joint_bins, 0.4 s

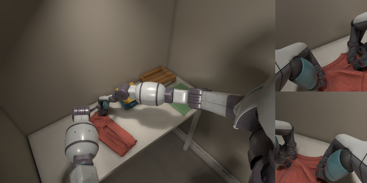R joints 51 37 -45 72 57 -39 37, 839 -246 802, 6 50 -86, 99 -16 -3, 0, tips 22 47 154, 25 68 156, 9 55 93. L joints 64 2 -54 54 25 -56 38, 860 -135 803, -6 -12 -99, -99 16 4, 0, tips 22 -46 154, 24 -70 156, 8 -54 93. Torso joints 540. Base. Camera 192 223 1701, 43 -60 -68, -82 -57 -2

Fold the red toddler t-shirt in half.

128 128 128 129 127 128 129 0 129 135 126 129 121 125 128 128 126 128 128 128 129 128 128 128 0 129 117 124 130 139 123 128 128 125 128 128 128 128
